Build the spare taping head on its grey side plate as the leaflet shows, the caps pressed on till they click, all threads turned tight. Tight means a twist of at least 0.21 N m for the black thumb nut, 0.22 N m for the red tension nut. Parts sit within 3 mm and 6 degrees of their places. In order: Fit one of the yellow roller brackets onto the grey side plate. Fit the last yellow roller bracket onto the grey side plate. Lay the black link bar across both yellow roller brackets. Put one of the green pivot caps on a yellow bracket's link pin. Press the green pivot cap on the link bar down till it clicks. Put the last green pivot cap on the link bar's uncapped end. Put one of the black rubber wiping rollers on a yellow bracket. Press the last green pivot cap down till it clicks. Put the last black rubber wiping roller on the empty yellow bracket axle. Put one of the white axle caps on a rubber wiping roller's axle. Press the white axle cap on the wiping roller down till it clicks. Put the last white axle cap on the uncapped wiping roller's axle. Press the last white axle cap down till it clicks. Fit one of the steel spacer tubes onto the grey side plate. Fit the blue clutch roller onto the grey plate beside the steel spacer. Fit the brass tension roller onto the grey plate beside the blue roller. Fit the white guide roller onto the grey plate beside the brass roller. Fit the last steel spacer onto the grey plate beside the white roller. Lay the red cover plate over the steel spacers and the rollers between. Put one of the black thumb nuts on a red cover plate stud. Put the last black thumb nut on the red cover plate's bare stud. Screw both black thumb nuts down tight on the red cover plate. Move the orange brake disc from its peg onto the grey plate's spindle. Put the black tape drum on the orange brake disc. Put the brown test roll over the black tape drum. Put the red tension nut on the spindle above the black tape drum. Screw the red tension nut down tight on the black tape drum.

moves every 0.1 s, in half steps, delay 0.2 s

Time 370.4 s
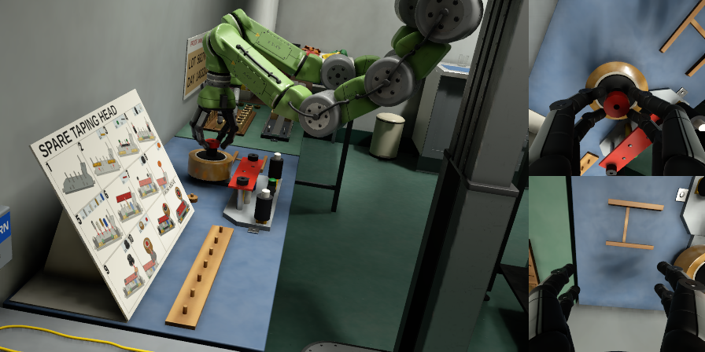C520 R485597632500600500501500400116t519433647i518566647m482566647r482434647e559555623 L479603579500600500589500546030t519523646i518477647m482477646r482522646e543566545

L504498497t500496500i500505500m500505500r500496500
L504498497500508500500t500496500i500505500m500505500r500496500
L504498497500546500500t500496500i500505500m500505500r500496500
L502498500500586500500t500496500i500500499m500505500r500496500
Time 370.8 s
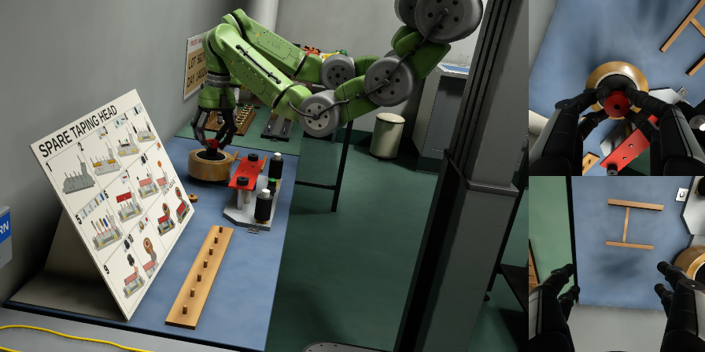C520 R485597632500600500501500400116t519433647i518566647m482566647r482434647e559555623 L479603579500600500589500545019t519518646i518483647m482483646r482518646e543566545

L502498500500606500500t500498499i500506497m500504498r500495498
L504498497500610500500t500493497i500513494m500511495r500488495
L504498497500610500500t500489495i500521492m500518492r500481492
L502498500500610500500t499488495i500521491m500519491r500481491
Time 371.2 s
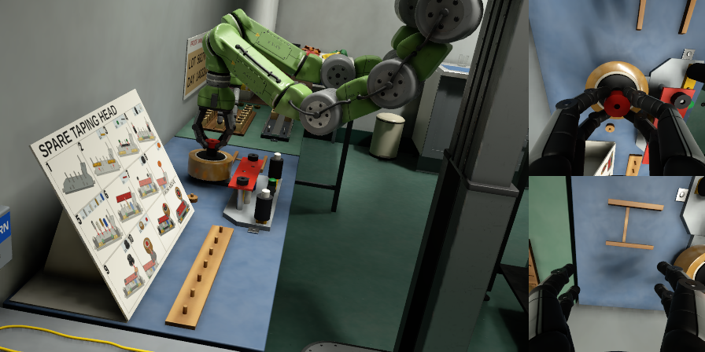C520 R485597631500600500501500400116t519433647i518566647m482566647r482434647e559555623 L479603579500600500599500483015t519515646i518484646m482485647r482516647e544565545

R504498497 L502496500500610500500m500518492r500482492
L504496497500610500500i500519492
L504496497502610500500i500518492r500481492
L504496497500610500500
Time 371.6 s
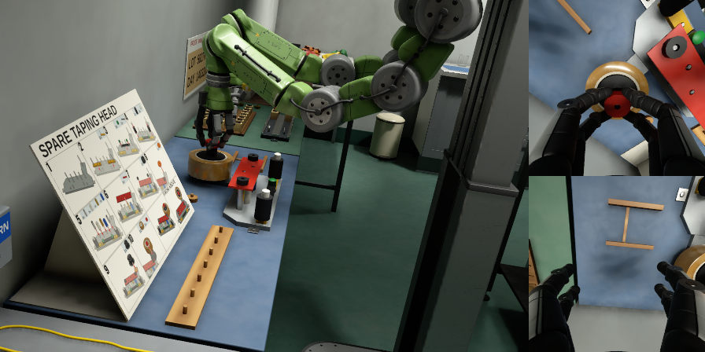C520 R485597631500600500501500400116t519433647i518566647m482566647r482434647e559555623 L479603579500600500554500416012t519514646i518486646m482487646r482515646e544564545

L504496497500610500500i500519492
L504496497500610500500
L502496498500610500500
L502496498500610502500
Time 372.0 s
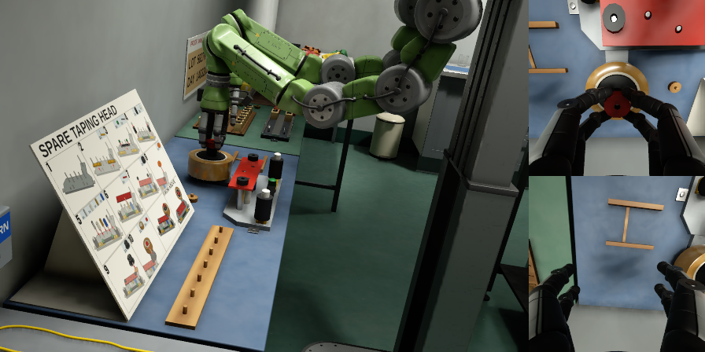C520 R485597632500600500501500400116t519433647i518566647m482566647r482434647e559555623 L479603579501600500474500403012t519514646i518486646m482487646r482515646e545561544

L502496498502610502500
L502496498500610500500
L502496498500610500500
L502496498500610500500
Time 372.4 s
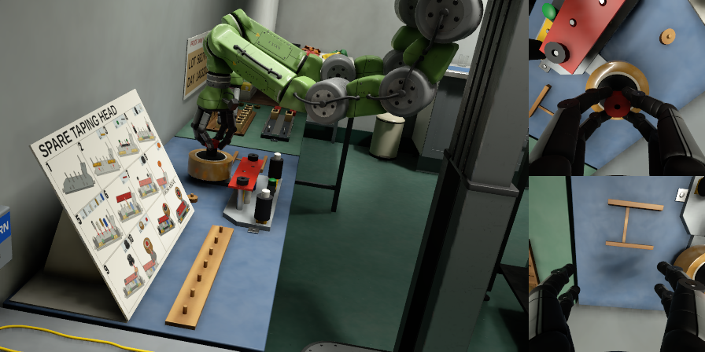C520 R485597631500600500501500400116t519433647i518566647m482566647r482434647e559555623 L479603579500600500411500454012t519514646i518486646m482487646r482515646e546559544

L502496498500608502500
L502496498500610502500
L502496498502610500500
L502496498500610500500
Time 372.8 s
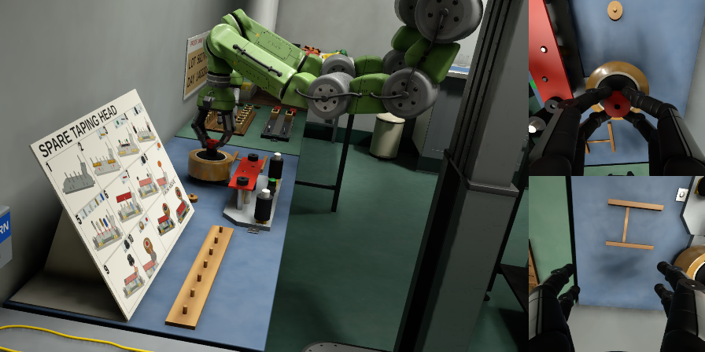C520 R485597631500600500501500400116t519433647i518566647m482566647r482434647e559555623 L479603579500600500403500524012t519514646i518486646m482487646r482515646e546556544

L502496498500610500500
L502496500500610500500
L502496500502610500500
L502496500502610500500
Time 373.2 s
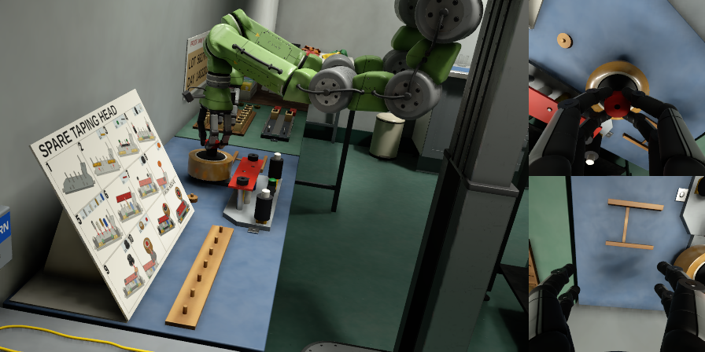C520 R485597631500600500501500400116t519433647i518566647m482566647r482434647e559555623 L479603579501600500462501592012t519514646i518486646m482487646r482515646e547552543

L502496500500610500500
L502496500500610502500
L502496500502610500500
L502496500502604500500
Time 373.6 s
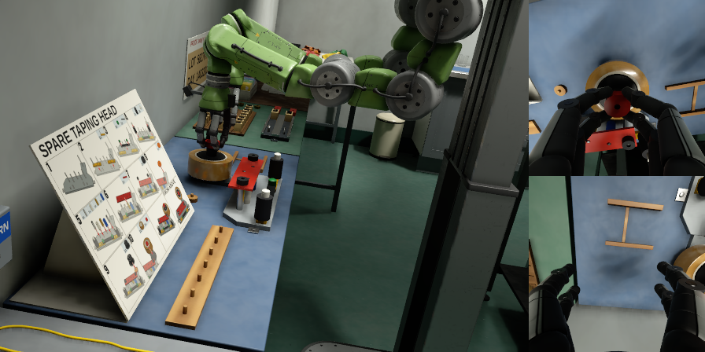C520 R485597631500600500501500400116t519433647i518566647m482566647r482434647e559555623 L479603579500600500542500591012t519514646i518486646m482487646r482515646e547548543

L504496499500564500500
hold
hold
L504494499500500500500
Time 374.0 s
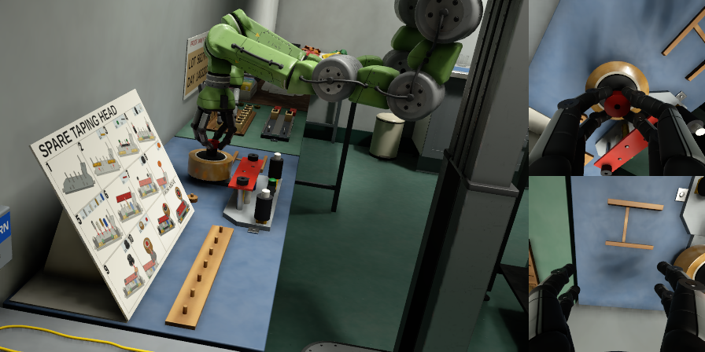C520 R485597631500600500501500400116t519433647i518566647m482566647r482434647e559555623 L479603579500600500586500551012t519514646i518486646m482487646r482515646e547546543

hold
Lt500492497i500514495m500513495r500485494
L504496499t500497499i500505498m500504498r500495498
L504496499500498500500t500501500i500499500m500499500r500501500
Lt500501500i500499500m500499500r500501500
Lt500502500i500499500m500499500r500502500
Lt500502500i500499500m500499500r500502500
